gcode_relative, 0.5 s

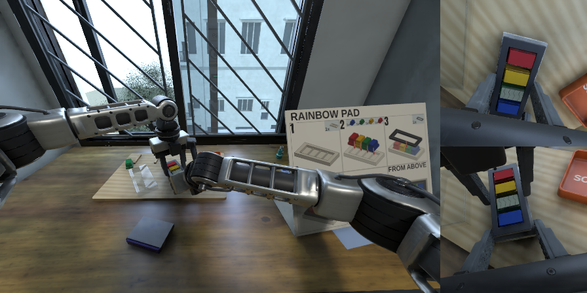R 462 234 32, 45 57 -69, 79 -62 0, 59. L 501 285 44, 0 0 -100, 79 -62 0, 51. Base. Camera 127 24 378, 84 23 -50, 26 -96 0

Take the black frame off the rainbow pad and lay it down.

T1 G91 G1 X-0.1 Y0.6 Z0.1 A0.0 B0.0 C0.0 S80.0
T2 G91 G1 X-23.3 Y38.6 Z28.9 A0.0 B0.0 C0.0 S41.5
